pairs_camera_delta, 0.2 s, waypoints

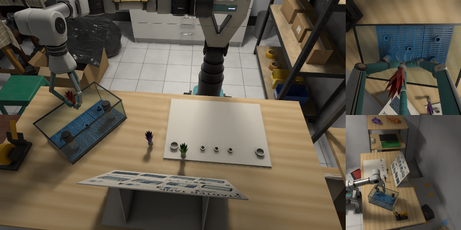R -372 -44 834, -2 78 63, 93 -22 29, 16, tips 0 -16 199, 11 6 199, -13 8 199. Base. Camera 795, -2 -62 -79

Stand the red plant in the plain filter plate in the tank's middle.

position x=+0 y=+32 z=+42 rotation rx=+0.0 ry=+0.3 rz=+0.0 grip=-14 thumb thumb_x=+0 thumb_y=+10 thumb_z=-3 index index_x=-12 index_y=-7 index_z=-5 middle middle_x=+12 middle_y=-9 middle_z=-5 | base forward=+0 left=+0 turn_left=+0.0
